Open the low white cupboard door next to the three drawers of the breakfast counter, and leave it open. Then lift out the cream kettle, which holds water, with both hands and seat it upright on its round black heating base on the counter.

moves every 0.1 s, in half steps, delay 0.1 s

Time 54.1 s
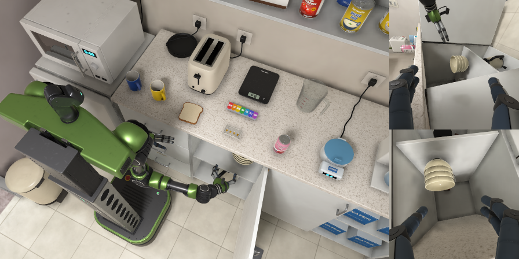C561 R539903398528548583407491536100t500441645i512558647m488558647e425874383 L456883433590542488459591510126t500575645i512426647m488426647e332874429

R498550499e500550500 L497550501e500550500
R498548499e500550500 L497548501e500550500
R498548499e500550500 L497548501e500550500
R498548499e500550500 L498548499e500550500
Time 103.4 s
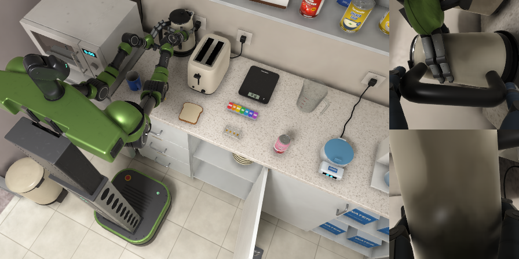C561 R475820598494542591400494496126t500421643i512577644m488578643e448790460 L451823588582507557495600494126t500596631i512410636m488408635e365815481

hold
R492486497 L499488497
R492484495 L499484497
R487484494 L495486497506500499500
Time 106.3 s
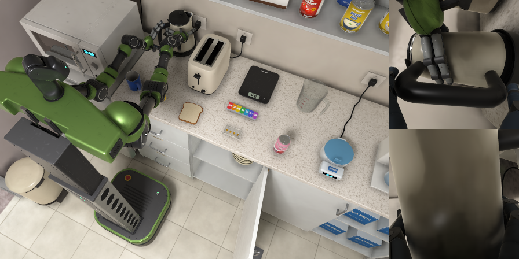C561 R473822598493540591400495494126t500412637i512585639m488586638e447790460 L450825589582506557496600497126t500601628i512401631m488400630e364816481

R500492488t500497498i500504498 L497496491
R500490481 L494496487t500501500
R501486472t500501501 L489498483502500501500
R502484463t500501501m500501500 L485498479
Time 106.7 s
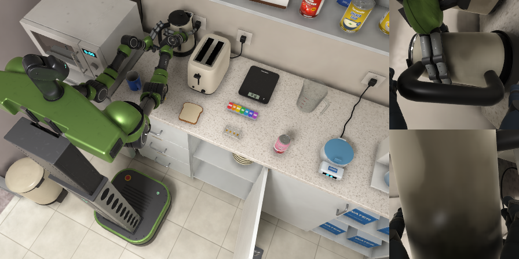C561 R473821596492540591400495494126t500408634i512590636m488590636e447794458 L449825587582505557496600497126t500604626i512398629m488399630e364817479

R504478453 L478496471
R504474443 L471496464
R501464429 L465492455
R497456417 L460488448
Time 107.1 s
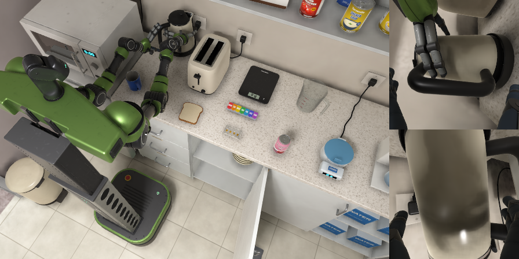C561 R474817587492540591400495494126t500408635i512590636m488591636e447804450 L444825582582506558495600497126t500603627i512398629m488399630e360822474

R492446406500500500500 L454480442
R484440399 L452472438
R478434398 L453464436
R473430399 L457456438
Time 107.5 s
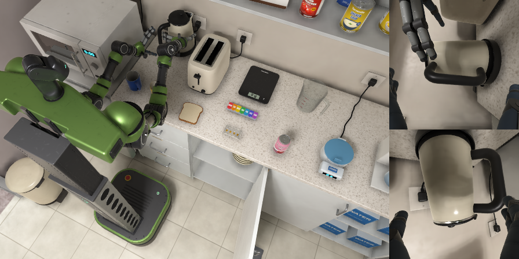C561 R472807570493540591400495494126t500408635i512590636m488591636e445815439 L436820571582506558495600497126t500603627i512398629m488399630e355827465

R471432409 L463452443
R471438419 L468452450
R475450436 L476460460
R481460452 L484468470
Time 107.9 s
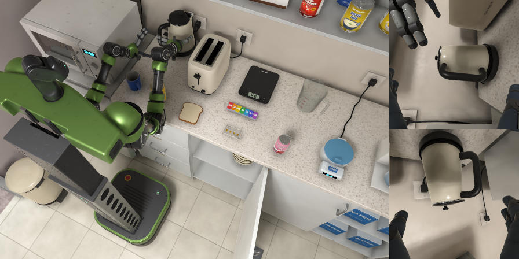C561 R467796555493540591400495494126t500408635i512590636m488591636e443820432 L430812562582506558495600497126t500603627i512398629m488399630e352830460

R488476471 L492480483
hold
hold
L499498497
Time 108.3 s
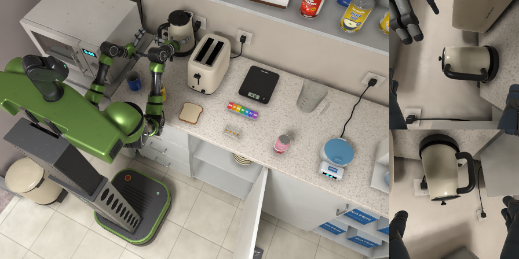C561 R465793552493540591400495494126t500408635i512590636m488591636e443821431 L429810560582505557495600497126t500603627i512398629m488399630e351830460

hold
hold
hold
hold
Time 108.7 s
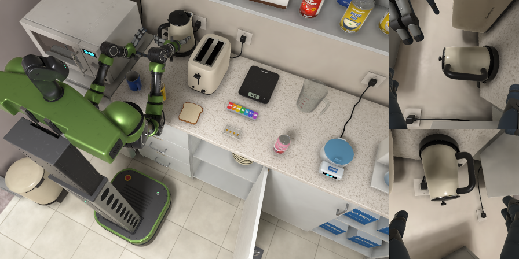C561 R465793552492540591400495494126t500408635i512590636m488591636e443821431 L429810560582505557495600497126t500603627i512398629m488399630e351830459

R501498496 L501498496
hold
hold
hold
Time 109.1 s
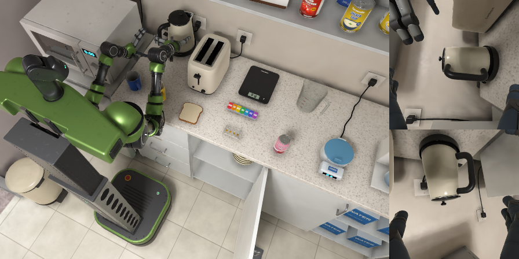C561 R465793552492540591400495494126t500408635i512590636m488591636e443821431 L429810560582505557495600497126t500603627i512398629m488399630e351830459

done
